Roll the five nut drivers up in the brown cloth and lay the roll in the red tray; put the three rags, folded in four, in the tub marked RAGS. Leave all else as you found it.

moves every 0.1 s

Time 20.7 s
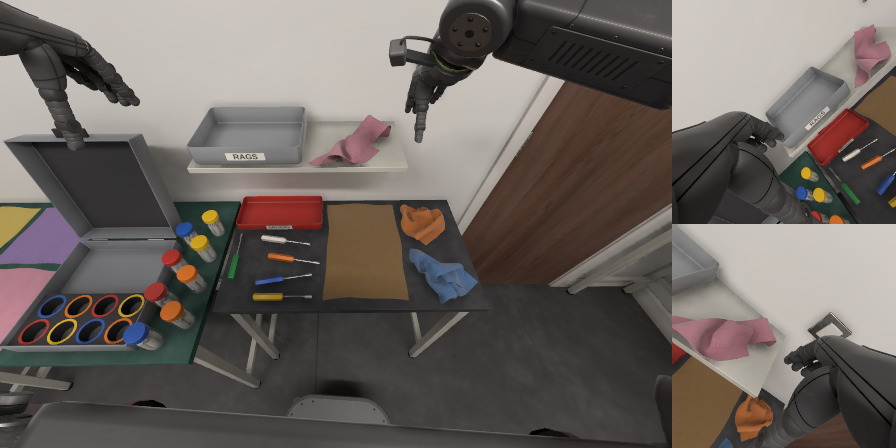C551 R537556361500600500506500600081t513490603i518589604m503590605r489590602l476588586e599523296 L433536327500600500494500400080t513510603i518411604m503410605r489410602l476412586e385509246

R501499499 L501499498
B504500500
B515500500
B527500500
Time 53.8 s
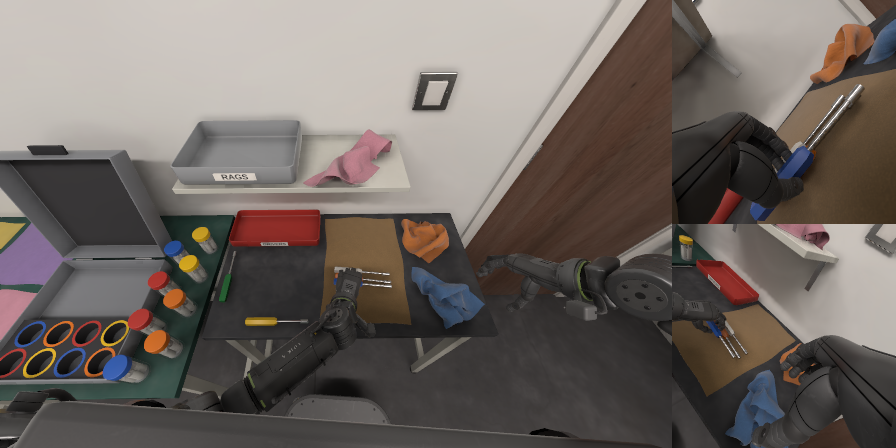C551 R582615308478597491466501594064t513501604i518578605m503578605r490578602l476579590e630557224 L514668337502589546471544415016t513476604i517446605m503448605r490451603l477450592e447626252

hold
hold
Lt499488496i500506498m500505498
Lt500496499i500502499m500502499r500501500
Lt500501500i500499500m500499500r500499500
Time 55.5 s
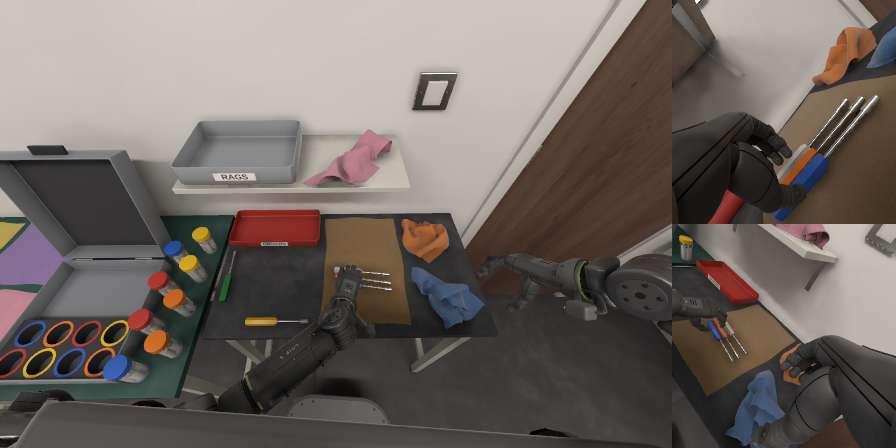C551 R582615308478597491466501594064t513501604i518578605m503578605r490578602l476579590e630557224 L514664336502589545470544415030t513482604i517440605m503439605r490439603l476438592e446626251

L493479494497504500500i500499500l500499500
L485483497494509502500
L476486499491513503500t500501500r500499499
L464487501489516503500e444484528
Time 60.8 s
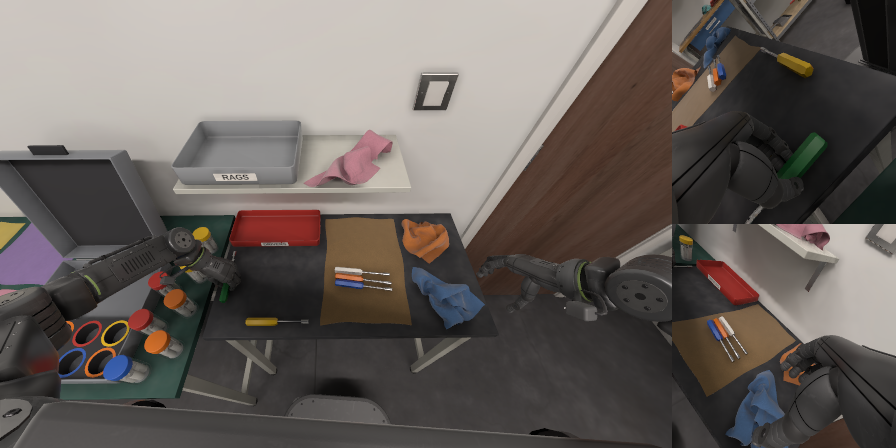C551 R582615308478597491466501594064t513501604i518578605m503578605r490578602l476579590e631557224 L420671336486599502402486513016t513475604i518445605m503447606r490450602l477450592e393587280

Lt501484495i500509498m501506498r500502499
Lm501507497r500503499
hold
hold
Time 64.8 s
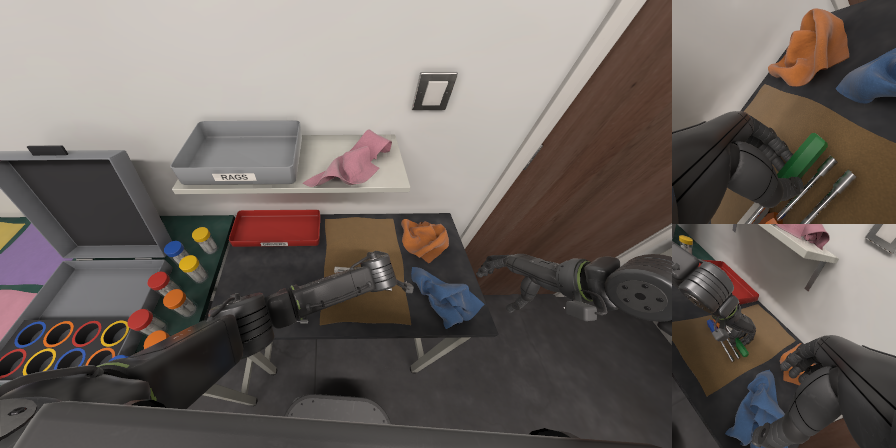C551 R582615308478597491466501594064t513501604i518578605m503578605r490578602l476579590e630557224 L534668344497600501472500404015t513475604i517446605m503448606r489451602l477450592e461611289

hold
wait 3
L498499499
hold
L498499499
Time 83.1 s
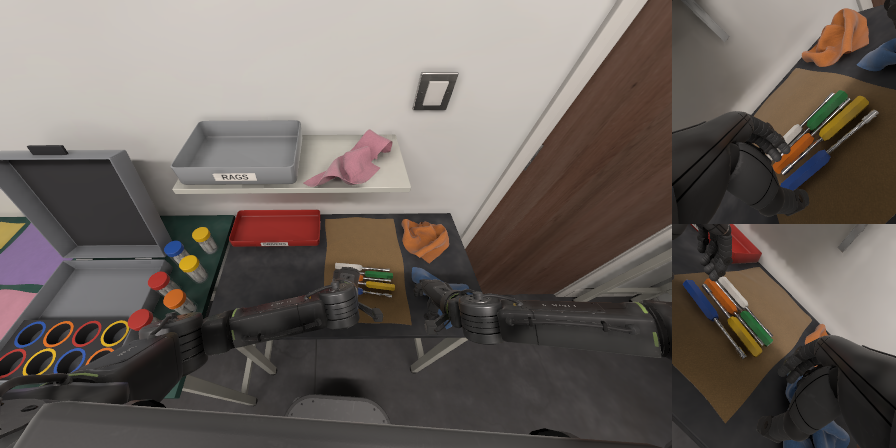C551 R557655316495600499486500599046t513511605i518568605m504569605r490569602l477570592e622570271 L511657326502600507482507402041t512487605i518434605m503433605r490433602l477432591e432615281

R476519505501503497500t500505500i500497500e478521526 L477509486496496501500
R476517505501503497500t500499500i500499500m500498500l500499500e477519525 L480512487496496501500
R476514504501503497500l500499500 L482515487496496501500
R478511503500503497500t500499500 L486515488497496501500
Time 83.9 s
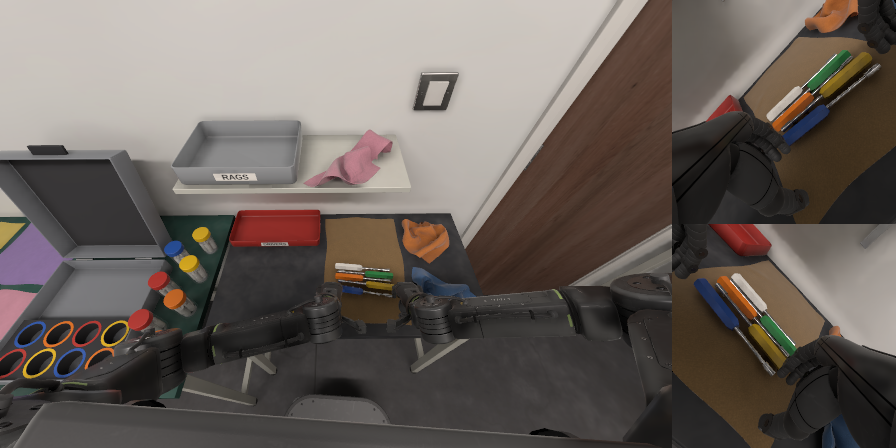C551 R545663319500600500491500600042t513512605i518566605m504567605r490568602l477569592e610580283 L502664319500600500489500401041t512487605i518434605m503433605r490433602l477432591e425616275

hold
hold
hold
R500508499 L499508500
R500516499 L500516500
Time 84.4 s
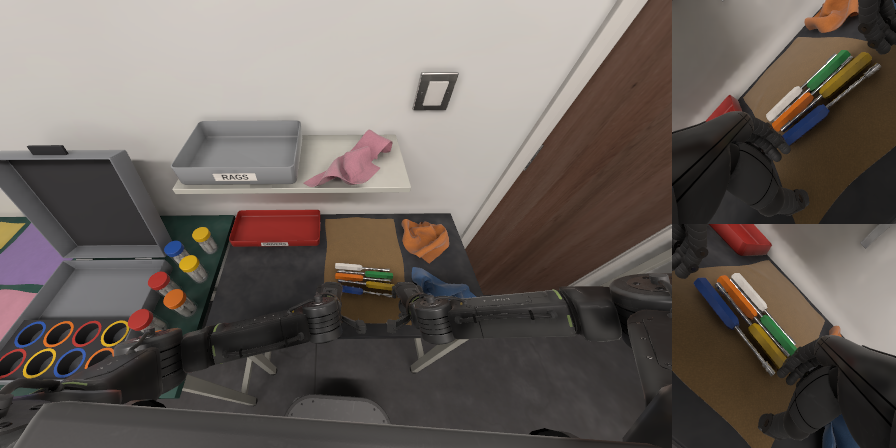C551 R545664319500600500491500600042t513512605i518566605m504567605r490568602l477569592e610580283 L502664319500600500489500401041t512487605i518434605m503433605r490433602l477432591e425616275

R499519499 L500519500
R499516499 L500516500
R499512499 L499512500
R500508499e496503503 L499509499
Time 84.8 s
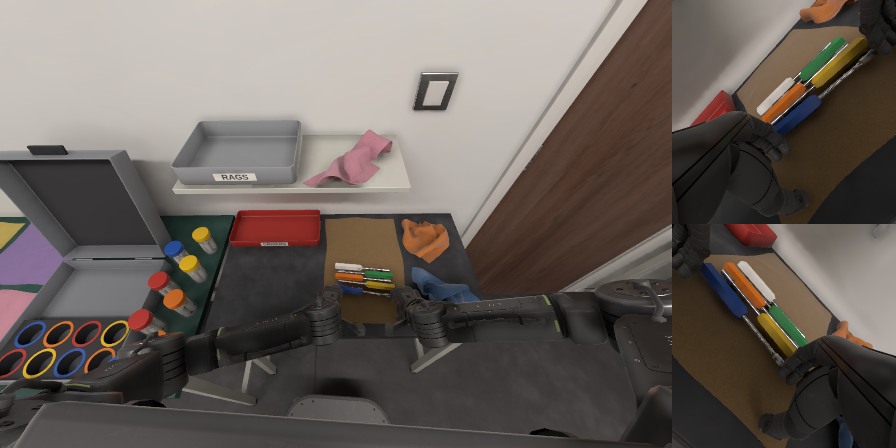C551 R545670319500600500491500600042t513512605i518566605m504567605r490568602l477569592e608584283 L502670319500600500489500401041t512487605i518434605m503433605r490433602l477432591e426617274

R500505500 L499506499
R499503500 L499504499
R499502499
hold
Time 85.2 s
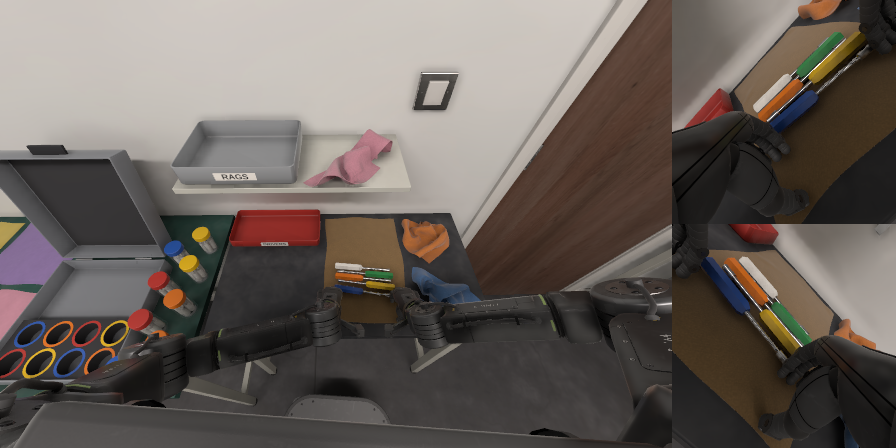C551 R545672319500600500491500600042t513512605i518566605m504567605r490568602l477569592e607584283 L502672319500600500489500401041t512488604i518434605m503434605r490433602l477432591e427617273

hold
Lt500501500
Lm501500500
hold
L500501499
R500501500t500504500i500498500m500499500r500495500l500495500 L500501500t500496500i500502500m500501500r500505500l500504500
Rt501513498i500493499m500497499r500494500l500494500 L500501501t501488499i500506500m500503500l500505500
R499501501t501521496i500489499m500494499r500494500 Lt502479496i500510499m500505499
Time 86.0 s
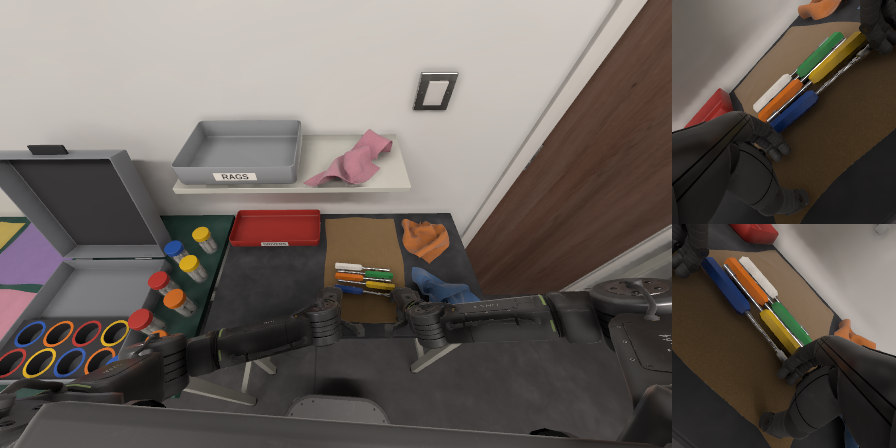C551 R545672319500600500491500600037t513516604i518565605m504566605r490564602l477565592e607584284 L502672320500600500489500401037t512485604i517436605m504434605r490437602l477435591e427617274

R499501502t502522495i500487498m500493499r500495500l500496500 L500501502t502477494i500511498m500507499r500504500l500504500
R499500503t501516495i500489498m500493499r500495500l500496500 L500501502t501482495i500511498m500508499r500505500l500505500
R500500502t499488503i500503501m500499501r499500500l500499500 L500501502t500492498r500506500l500506500
R500500502t498485504i500504501m500499501r500499500l500499500 L500500501t500501501i500503500m500504500r500506500l500506500
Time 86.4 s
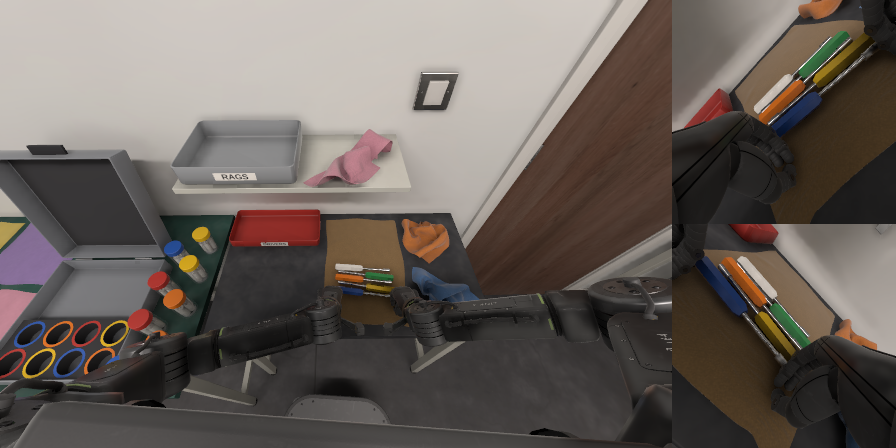C551 R545673320500600500491500600009t514534600i518553604m504558604r490559602l477561592e607584284 L502673321500600500489500401004t514462599i518448603m504443604r490442602l477441591e427617274

Ri500505502 L500500501t499514505i500494502m500498501r500501500l500501500
R499500502t499497501i500500501m500497501r500497500l500497500 L500500502t499509504i500496502m500498501r500503500l500503500
R499500502t500507499i500498500m500499500r500495500l500495500 L500500503t499511503m500500501r500499500l500499500
R499500503t501516496i500494498m500497499l500495500 Lt499504501i500500501m500503501r500501500l500501500
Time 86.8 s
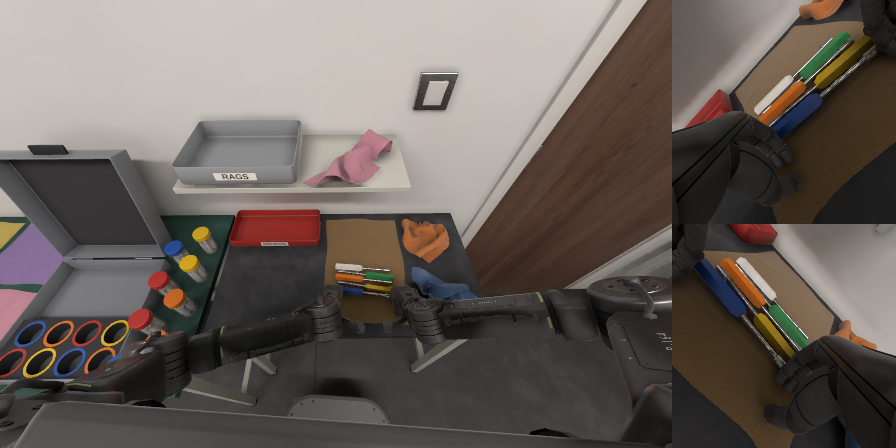C551 R545672321500600500491500600020t512523604i518555605m504557605r489557602l477558592e607584284 L502672322500600500489500401015t513472603i517447604m504442604r490446602l477444591e427617275

Rt502522492i500490497m500496498r500496500l500496500 L500501502
R500500502t502517494m500496499r500497500 L499501502t500500501i500501501m500504501r500503500l500503500
R500500502m500497500l500498500 L499501502t500499500i500499500m499500500r500505500l500505500
R500499502t499488506i500503503m500499502r500497500l500497500 L499501502t501490497i500504499m500502499r500505500l500505500
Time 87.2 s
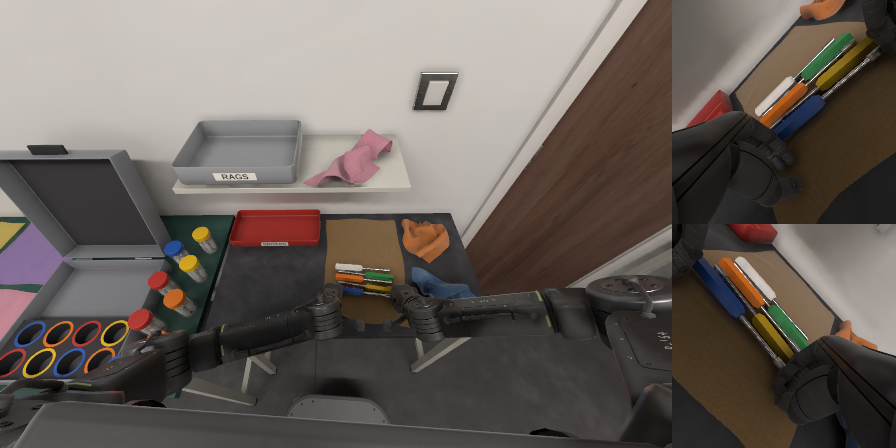C551 R545673322500600500491500600000t514541599i518548603m504553604r490552602l476554592e606584285 L502672323500600500489500401013t513474604i517449605m504447605r490448602l477446591e428617275

R499499502t499488506i500501502m500498502 L500501502t502481493i500509497m500504498r500504500l500504500
R499499502t499492505i500500502m500498502r500495500l500494500 L500501502t502480493i500510497m500505499
R499500503t500500501i500497500m500496500r500495500l500494500 L500500502t501487495
Rt500504500i500496500m500495500r500495500l501494500 Li499506498m500503500r500502500l500502500
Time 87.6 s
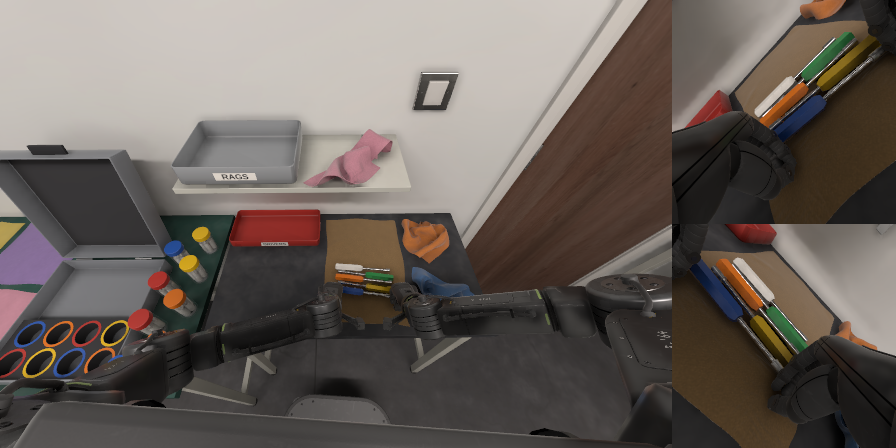C551 R544672323500600500491500600005t513531604i518548605m504550605r489549602l476550592e606584285 L502673323500600500489500401000t513460600i518454603m503451603r490451602l477450591e428617275

Rt500505500i500495500m500495500r500494500l501494500 Lt499509505i500500502m500501502r500504500l500504500
Rm500495500r500494500l501494500 Lt500507505m500502502r500504500l500505500
Rt500505500i500495500m500495500r500494500l500494500 L499500500t500505504i500501501m500503501r500505500l500505500
Rt500506500i500495499m500495500 Lt500498501i500504500m500504500r500505500l501505500
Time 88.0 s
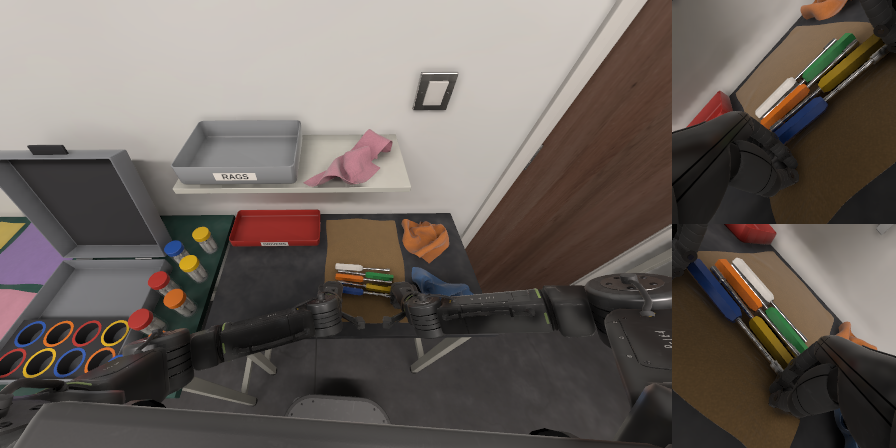C551 R544672323500600500491500600000t513535605i518544606m504544605r489542603l477542592e606584285 L502672324500600500489500401000t512466604i518454605m503453605r490455602l476454592e428617276

Rt500506500i500495499m500495500 Lt500496500m500505500r500505500l501505500
Rt500507498i499497499m500499499 Lt500495500i500505500m500505500r500505500
Rt502517494i498490496m500495498r500499500 Lt500494500i500505499m500505500r500503500
Rt503525490i498486494m500493497 Li500506499m500505500l500501500
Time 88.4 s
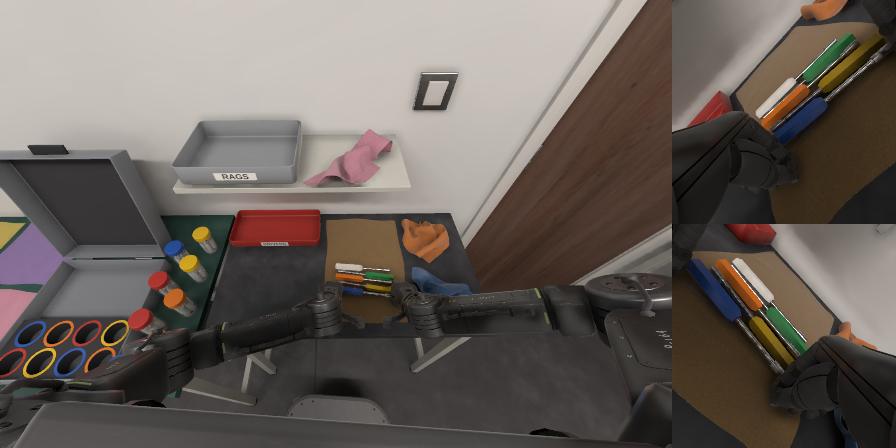C551 R544672323500600500491500600000t512536605i518542606m504541605r489539603l477539592e606584285 L502672324500600500489500401000t512464605i518456606m503459606r489462602l477460592e428617276

Rt504527488i498485493m501492496 Lt501492497m500502499
Lt502481493i499511496m501505497
Lt504472488i498514494m501507496
Rm499494497
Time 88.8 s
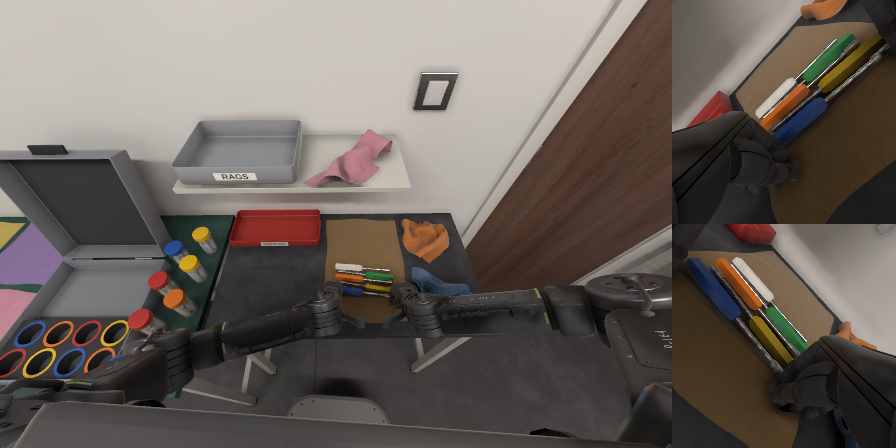C551 R544672323500600500491500600000t513540605i520542605m505539605r489538603l477539592e606584285 L502672324500600500489500401000t512463605i519459605m504460605r489462602l477460592e428617276

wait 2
Ri496487494
Ri496487494
hold
Rt504521490
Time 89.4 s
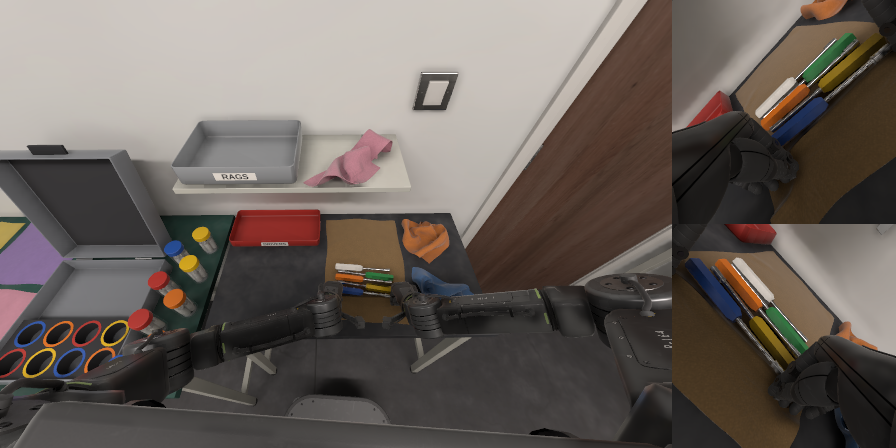C551 R544672323500600500491500600000t511543604i519541605m503539605r489538603l477539592e606584285 L502672324500600500489500401000t512461605i518458605m504461605r489462602l477460592e428617276

hold
hold
hold
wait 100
R500500496 L499501496
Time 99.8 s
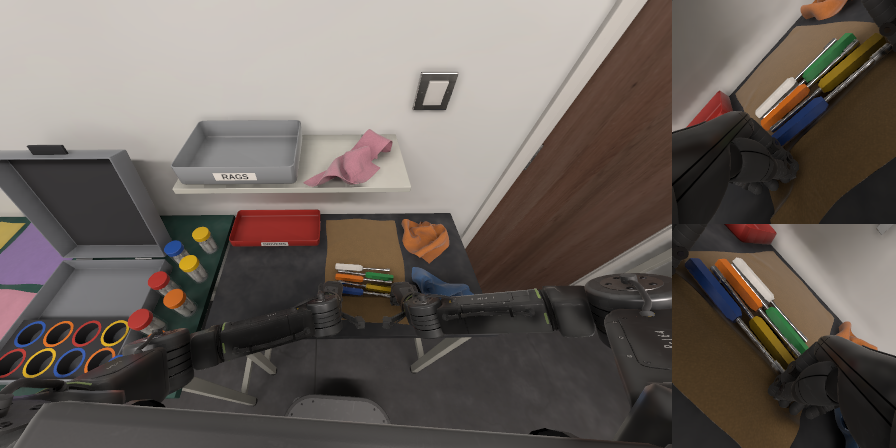C551 R544672323500600500491500600000t511543604i519541605m503539605r489538603l477539592e606584285 L502672324500600500489500401000t512461605i518458605m504461605r489462602l477460592e428617276

R500500492 L499501492
R500500489 L499501489
R499500488 L499501487
R499500488 L500501487
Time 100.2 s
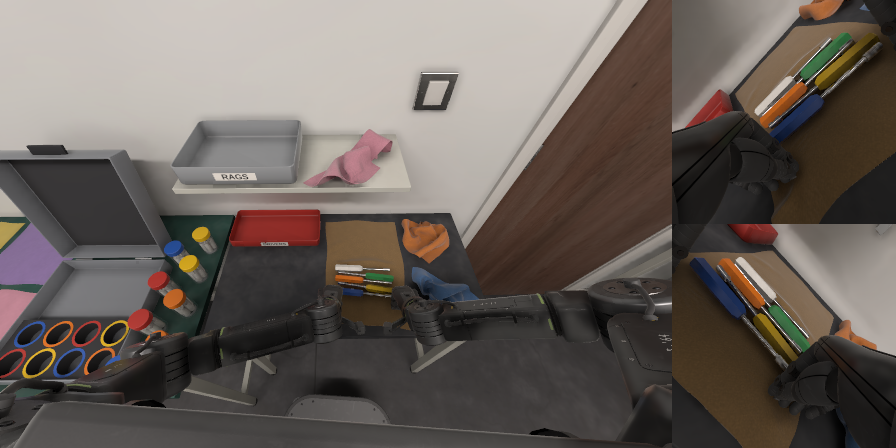C551 R544672320500600500491500600000t511543604i519541605m503539605r489538603l477539592e607584284 L502672321500600500489500401000t512461605i518458605m504461605r489462602l477460592e427617274

R499500489 L500501488
R500500489 L500501488
R500500489e501500498 L499501488
R499500488e501500498 L499501488
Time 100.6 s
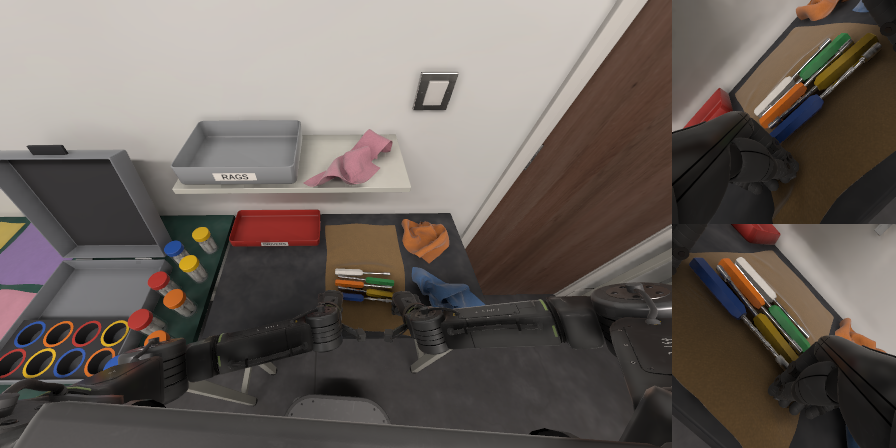C551 R544672316500600500491500600000t511543604i519541605m503539605r489538603l477539592e608585282 L502672317500600501489501401000t512460605i518458605m504462605r489462602l477460592e427618272

R499500489e501501498 L499501488
R499500489e501502497 L499501488
R500500489e501502497 L499501488
R500500488e501502496 L499501488
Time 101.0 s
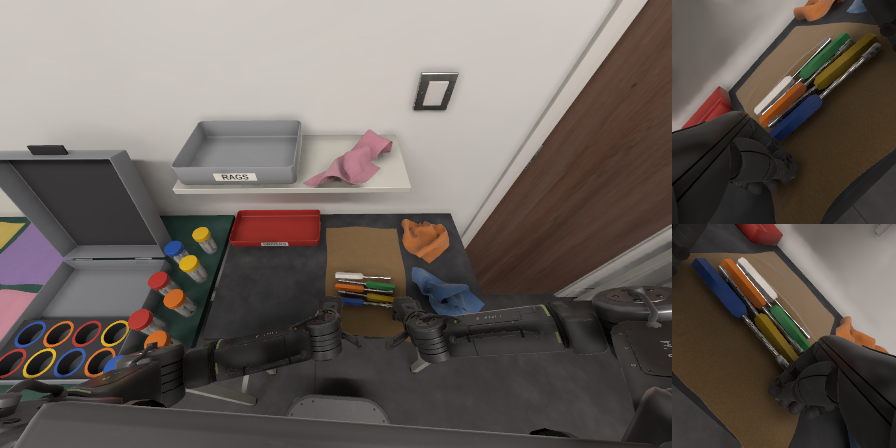C551 R544672312500600500491500600000t511543604i519541605m503539605r489538603l477539592e608585281 L502672313500600501489501401000t512460604i518458605m504462605r489462602l477460592e426618270

R500500488e501502496 L499501487
R499500489e501503496 L499501487
R499500489e501503497 L499501488
R499500489e501503497 L499501488
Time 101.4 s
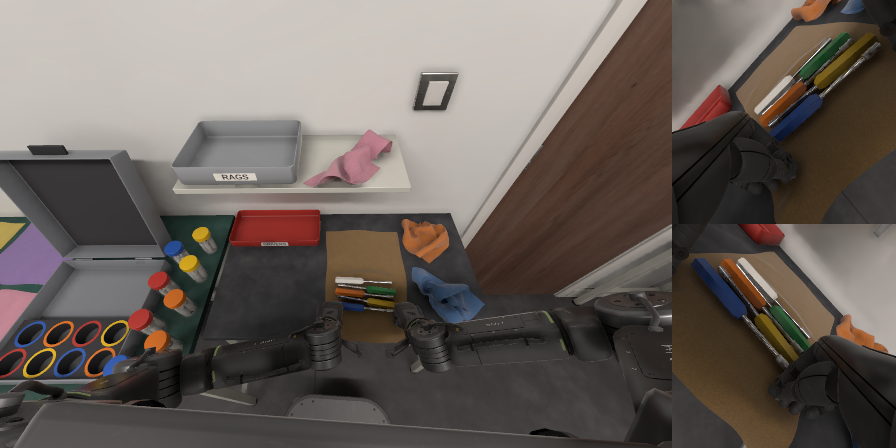C551 R544672309500600500491500600000t511543604i519541605m503539605r489538603l477539592e609586280 L502672309500600501489501401000t512460604i518458605m504462605r489462602l477460592e426619268

R500500489e501502497 L499501489
R500500492 L499501491
hold
hold
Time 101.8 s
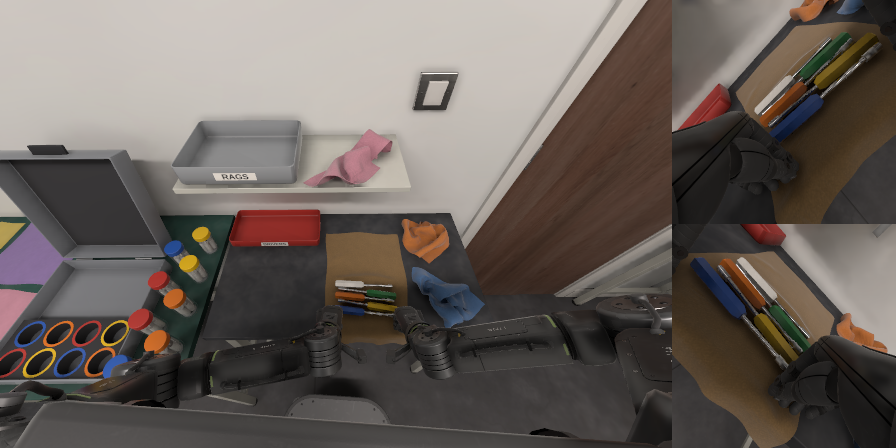C551 R544672306500600500491500600000t511543604i519541605m503539605r489538603l477539592e609586279 L502672307500600500489500401000t512460604i518458605m504462605r489462602l477460592e425619267

hold
hold
R499500499
hold
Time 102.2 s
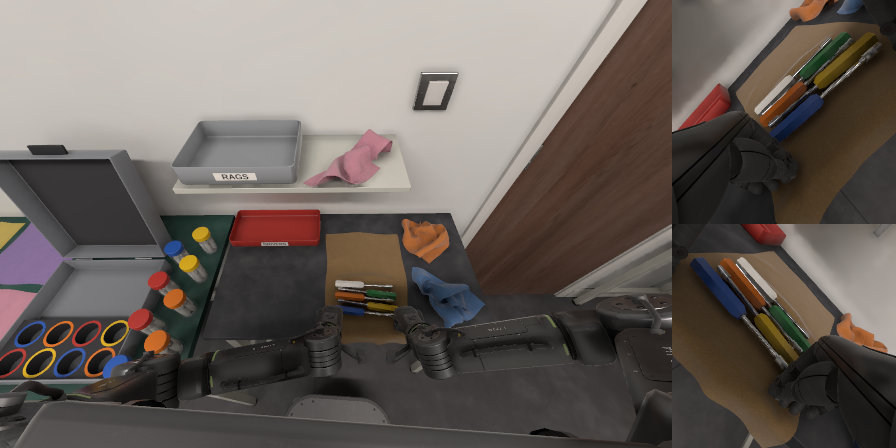C551 R544672306500600500491500600000t511543604i519541605m503539605r489538603l477539592e609586279 L502672307500600500489500401000t512460604i518458605m504462605r489462602l477460592e425619267

hold
hold
hold
hold
